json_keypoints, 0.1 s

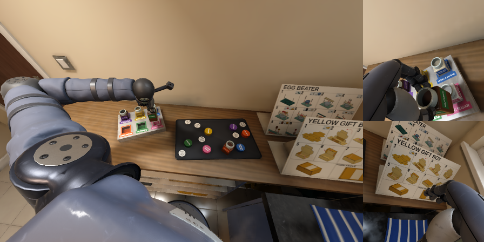R 378 -380 370, 0 0 -100, 100 0 0, 96, tips 15 -12 123, 21 106 124, 4 106 125, -13 107 122, -28 104 102. L 398 420 192, 0 0 -100, -52 -85 0, 30, tips 15 -24 124, 25 -68 126, 7 -70 125, -10 -42 56, -22 -42 51. Base. Head 34 50. Camera 114 43 634, 53 35 -77, 55 -83 0
{"right": {"points": [378.2, -380.2, 490.0, 320.2, -380.1, 370.1, 436.2, -380.1, 370.0], "thumb": [14.9, -12.0, 123.1], "index": [21.1, 105.6, 124.2], "middle": [4.0, 106.3, 125.3], "ring": [-12.5, 106.7, 121.6], "little": [-28.2, 104.4, 102.2]}, "left": {"points": [397.3, 420.3, 312.1, 384.6, 399.0, 192.0, 410.7, 441.9, 192.1], "thumb": [14.6, -23.7, 124.4], "index": [24.5, -68.3, 125.7], "middle": [6.6, -69.7, 124.8], "ring": [-10.4, -42.0, 55.9], "little": [-22.0, -42.1, 50.6]}, "base": [0.0, 0.0, 0.000], "head": [0.585, 0.879]}

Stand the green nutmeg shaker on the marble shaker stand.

{"right": {"points": [378.1, -380.4, 489.9, 320.1, -380.5, 369.9, 436.1, -380.4, 370.0]}, "left": {"points": [371.0, 470.9, 304.1, 362.7, 455.3, 184.1, 379.7, 486.9, 184.2], "thumb": [16.7, -39.9, 120.4], "index": [22.5, -58.3, 123.3], "middle": [6.4, -65.7, 123.4], "ring": [-10.6, -42.2, 55.8], "little": [-21.6, -42.1, 50.4]}, "head": [0.584, 0.879]}
